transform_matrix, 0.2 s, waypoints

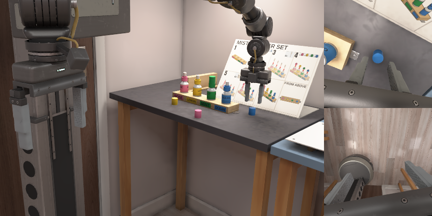R 432 -462 231, 0 0 -100, 0 -100 0, 110. L 486 518 64, -1 0 -100, 100 -4 -1, 42. Base. Camera 880 -860 447, -49 82 -29, 86 51 1
right matrix: 1.000 -0.001 0.000 0.432 -0.001 -1.000 -0.001 -0.462 0.000 0.001 -1.000 0.231; gripper: 0.110
left matrix: 0.039 0.999 -0.007 0.486 0.999 -0.039 -0.005 0.518 -0.005 -0.007 -1.000 0.064; gripper: 0.042
base: 0.000 0.000 0.000

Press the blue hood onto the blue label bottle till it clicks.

right matrix: 1.000 -0.001 0.000 0.432 -0.001 -1.000 0.000 -0.463 0.000 0.000 -1.000 0.231
left matrix: 0.040 0.999 0.000 0.486 0.999 -0.040 -0.002 0.519 -0.002 0.001 -1.000 0.053
